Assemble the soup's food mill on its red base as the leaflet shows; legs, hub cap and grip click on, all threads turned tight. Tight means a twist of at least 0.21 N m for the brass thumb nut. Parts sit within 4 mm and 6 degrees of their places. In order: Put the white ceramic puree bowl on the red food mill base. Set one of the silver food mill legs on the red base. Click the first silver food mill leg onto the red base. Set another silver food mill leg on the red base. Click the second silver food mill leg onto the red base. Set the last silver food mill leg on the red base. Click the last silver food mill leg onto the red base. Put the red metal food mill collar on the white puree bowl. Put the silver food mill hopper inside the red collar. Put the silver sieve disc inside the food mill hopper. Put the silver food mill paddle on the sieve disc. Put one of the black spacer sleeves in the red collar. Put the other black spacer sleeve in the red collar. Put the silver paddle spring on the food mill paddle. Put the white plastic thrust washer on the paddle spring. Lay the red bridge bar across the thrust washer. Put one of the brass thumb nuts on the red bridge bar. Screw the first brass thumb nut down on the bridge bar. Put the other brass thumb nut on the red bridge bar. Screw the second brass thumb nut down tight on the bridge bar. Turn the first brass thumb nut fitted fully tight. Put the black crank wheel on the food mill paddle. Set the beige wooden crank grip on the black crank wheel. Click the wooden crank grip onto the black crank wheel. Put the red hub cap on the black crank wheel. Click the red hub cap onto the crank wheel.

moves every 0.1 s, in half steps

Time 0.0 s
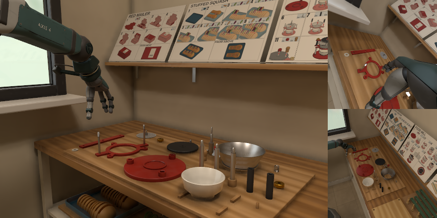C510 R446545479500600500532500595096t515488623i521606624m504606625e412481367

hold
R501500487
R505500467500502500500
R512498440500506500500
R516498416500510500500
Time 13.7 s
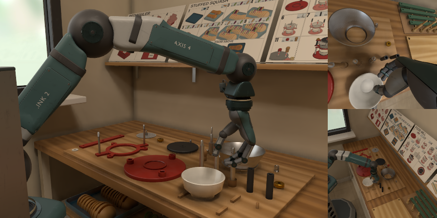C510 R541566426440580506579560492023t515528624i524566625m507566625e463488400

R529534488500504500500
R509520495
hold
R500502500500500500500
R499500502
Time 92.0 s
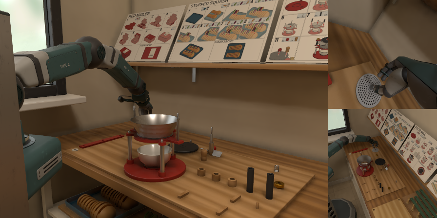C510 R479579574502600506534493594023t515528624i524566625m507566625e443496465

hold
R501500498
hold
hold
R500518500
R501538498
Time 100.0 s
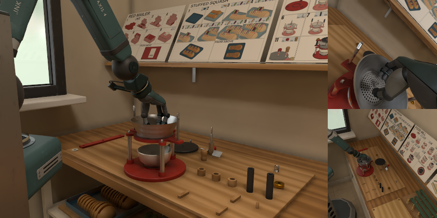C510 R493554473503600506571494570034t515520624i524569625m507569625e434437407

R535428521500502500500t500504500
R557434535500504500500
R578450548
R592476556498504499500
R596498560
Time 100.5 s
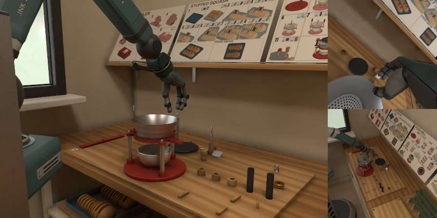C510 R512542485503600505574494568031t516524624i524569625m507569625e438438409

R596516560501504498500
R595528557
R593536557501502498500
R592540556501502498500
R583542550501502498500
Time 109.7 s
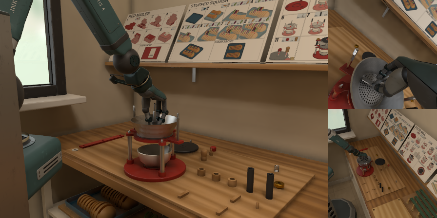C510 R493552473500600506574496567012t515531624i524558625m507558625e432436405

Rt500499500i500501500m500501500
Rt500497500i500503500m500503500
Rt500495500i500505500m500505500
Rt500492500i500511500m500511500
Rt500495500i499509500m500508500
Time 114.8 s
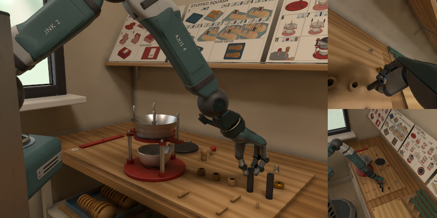C510 R560577431507600502596493527008t515533624i524556625m506557625e475459404

Ri498492497m500493497
hold
hold
R500484500
R499466502
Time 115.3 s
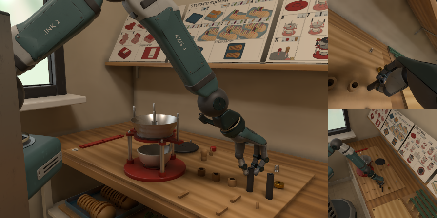C510 R560575431507600502596493527008t515533624i524556625m506556625e474458404

R493454506
R483448515500496500500
R465444537500492500500
R446440557500486500500
R434436570500482500500
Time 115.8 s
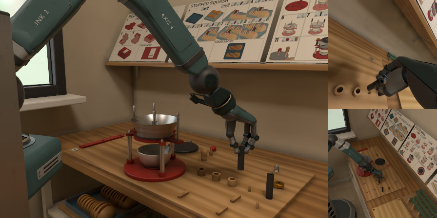C510 R553561439507600502594492533008t515533624i524556625m506556625e463449404

R428434574499482502500
R427434576499482502500
R428434578500480500500
R428436578500480500500
R426434579499480502500
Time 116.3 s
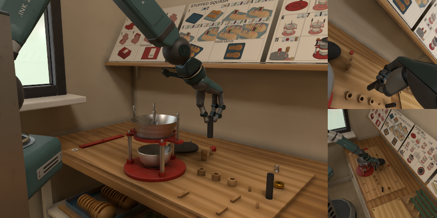C510 R535545456507600503588492548008t515533624i524556625m506556625e445440405

R426434579499478502500
R424434579500478500500
R420438577502478501500
R413442572501478503500
R403448566501478503500
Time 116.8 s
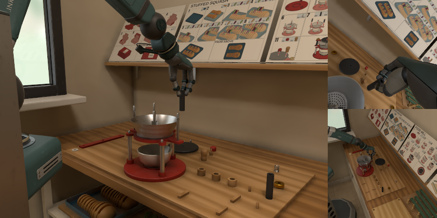C510 R513526478506600504575493566008t515533624i524556625m506556625e432435402

R395458558502476501500
R386470543500476500500
R382482533499476502500
R388492525499478502500t500514496
R402502522502480501500
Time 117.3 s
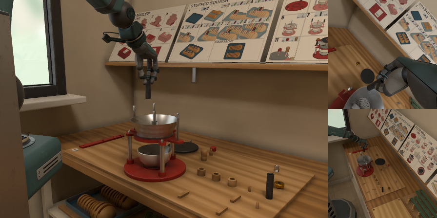C510 R484519488505600505559493581008t515533624i524556625m506556625e420433394

R433516515502486501500
R462526508499492502500
R482520506
hold
hold
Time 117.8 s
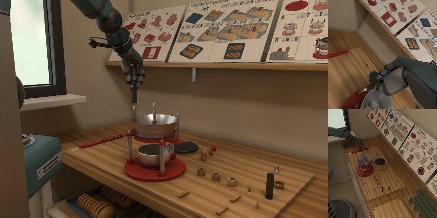C510 R474523489504600506553493585008t515533624i524556625m506556625e418432393

R499500502
R499502502
R500506500
R498512499
R498516499
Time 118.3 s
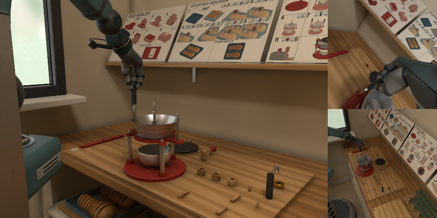C510 R474524489504600506553493585008t515533624i524556625m506556625e419432394

R500516500
R500518500
R500522500
R501532503
R501544503
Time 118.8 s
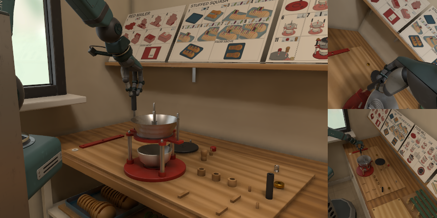C510 R474530490504600506553493585008t515533624i524556625m506556625e421433397

R499556502
R500562500
R500554500
R500540500
R500528500
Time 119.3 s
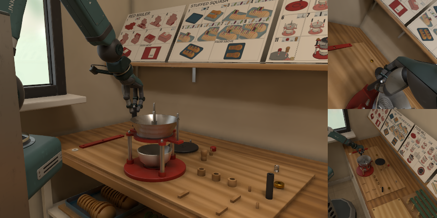C510 R474545490504600506553493585008t515533624i524556625m506556625e426435405

R500518500
R500510500
hold
hold
hold
R500500500t500511497i499495499m500495498
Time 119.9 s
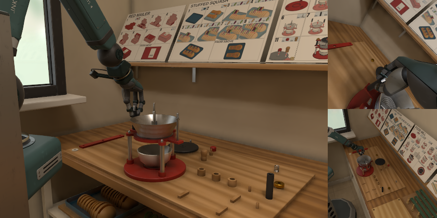C510 R474547490504600506553493585008t515533624i524556625m506556625e427435407

Rt500504499i500498499m500498499
Rt500499500i500501500m500501500
Rt500497500i500503500m500503500
Rt500495500i500505500m500505500
Rt500491500i500511500m500512500
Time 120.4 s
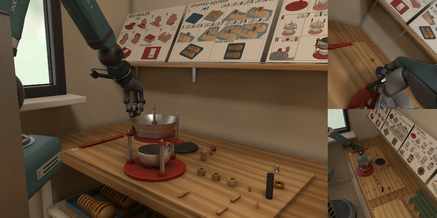C510 R474547490504600506553493585015t515530624i524559625m506560625e427435407

Rt500494500m500510500
Rt500498500i500506500m500506500
Rm500501500
hold
R500496500
R500480500
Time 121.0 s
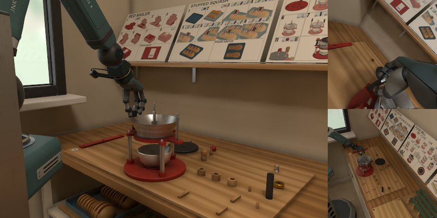C510 R474546490504600506553493585028t515525624i524568625m506569625e427435406

R505462498
R529452493500506500500
R557450487500514500500
R587462480500520500500
R609478474500524500500
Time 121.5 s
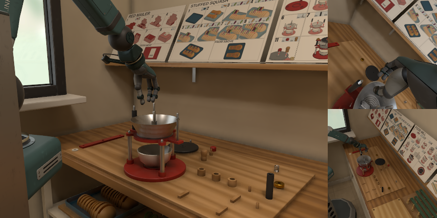C510 R488535487504600506562493578028t515525624i524568625m506569625e426434402

R616492466500524500500
R618500456500524500500
R614510446501526498500
R610520435501524498500
R602530428498524499500
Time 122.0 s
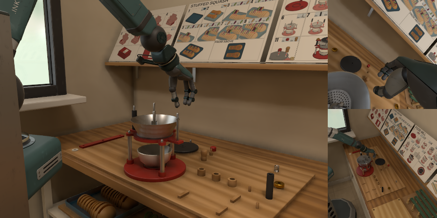C510 R518537474505600505579493562028t515525624i524568625m506569625e436437405

R594536420500524500500
R588540415501524498500
R585544412501524498500
R583546411498522499500
R583546411498522499500
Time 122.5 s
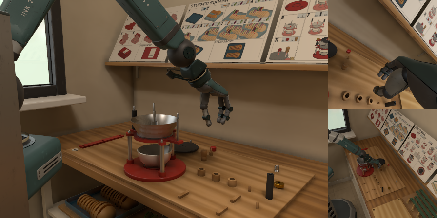C510 R541548452506600503590494543028t515525624i524568625m506569625e450442405

R582546413501522498500
R582546413501522498500
R580546412498520499500
R579546414498518499500
R574546421499516497500
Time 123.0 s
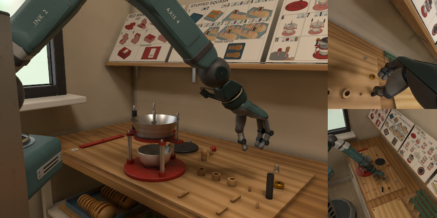C510 R562560430506600502597494525028t515525624i524568625m506569625e466451402

R564548431501514498500
R541544454500510500500
R519538475
R506522490
R502508496
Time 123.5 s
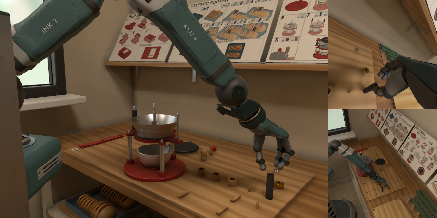C510 R570569422506600501598494519028t515525624i524568625m506569625e475459400

R499502497501500498500
hold
hold
R501516498
R501532498
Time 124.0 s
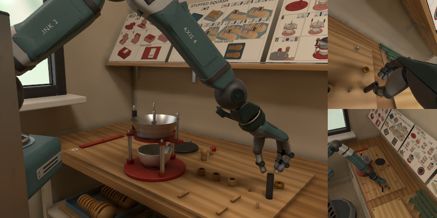C510 R570571422507600501598493519028t515525624i524568625m506569625e476459400

R501536498
R501528498500500500500
R498516499
R500504500
hold
Rt500505500i500495500m500496500
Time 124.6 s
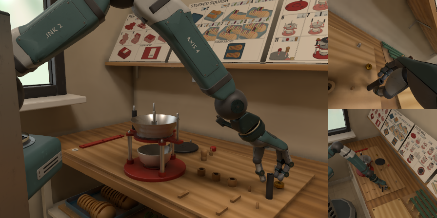C510 R570577422507600501598493519028t515525624i524568625m506569625e479463400

hold
Ri500495500m500495500
Rt500504500i500495500m500495500
Ri500495500m500495500
Rt500503500i500495500m500495500
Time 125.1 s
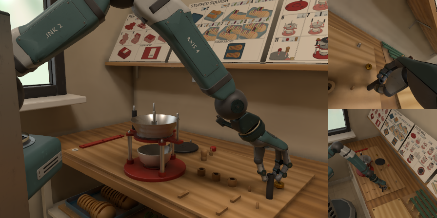C510 R570577422507600501598493519014t515531624i524561626m506561625e479463400

Rt500504500i500494500m500495500
Rt500499500i499499500m500495500
Rm500495500
Rt501507498i499496498m500499499
Rt501514496i499493498m500498498
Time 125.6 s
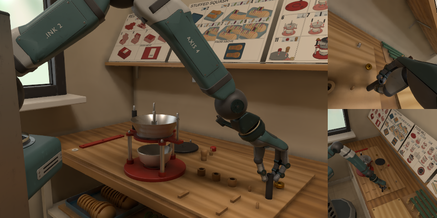C510 R570576422507600501598493519011t515531624i524558626m506556626e479462400

Rt501512497m500499498
Rt501511497m500497498
Rt501511497i498492497m500496498
hold
hold
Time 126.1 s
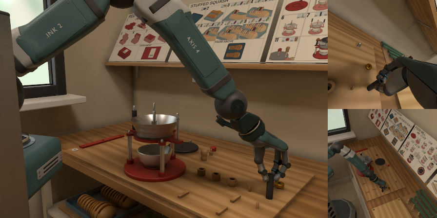C510 R570577422507600501598493519009t515533624i524558626m507557625e479463400

R500484500t502512496
R499468502t502513496m499495498
R494458504
R484452506500498500500
R464444519500494500500i498492497
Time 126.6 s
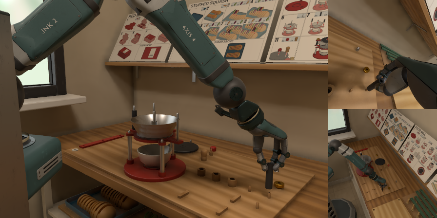C510 R569568422507600502598493520009t515533624i524558626m506557625e474457400

R442438534499492502500t501513496
R428436543499490502500t501514496
R422434546500488500500t502515495i499491497m500495498
R418432546500486500500
R417432548499486502500
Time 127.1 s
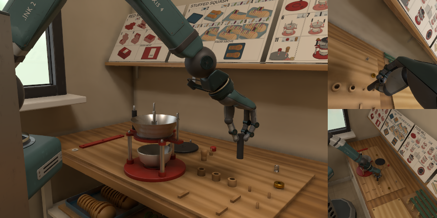C510 R552552432507600502596492528008t515534624i524558626m506557625e455443400

R418432550499486502500
R418432550499484502500
R418432550499484502500
R418432550502484501500
R418432550502484501500
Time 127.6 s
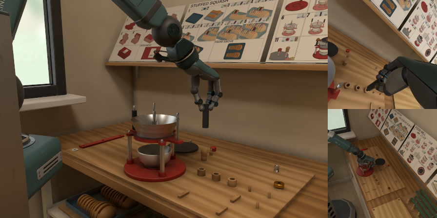C510 R528532445507600503590492543008t515534624i525557626m506557625e432434396

R422436547499482502500
R435450542499484502500
R449468535501488503500
R466492525501492503500
R479510515
